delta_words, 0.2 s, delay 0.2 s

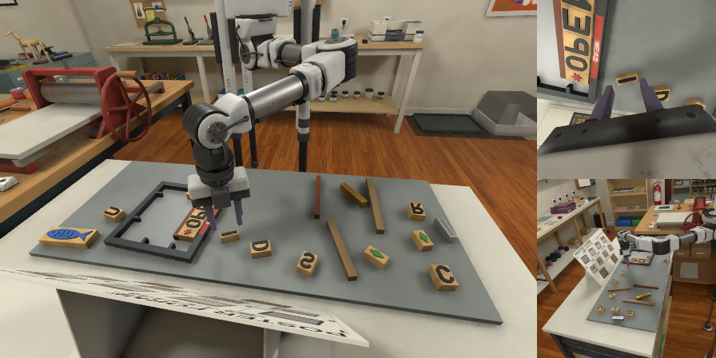R -108 396 392, 0 100 0, 97 0 25, 45. Base. Camera 469, -2 59 81, 100 4 0

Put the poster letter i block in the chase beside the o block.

R right 2 down 7 near 3 ccw 1 B500500500
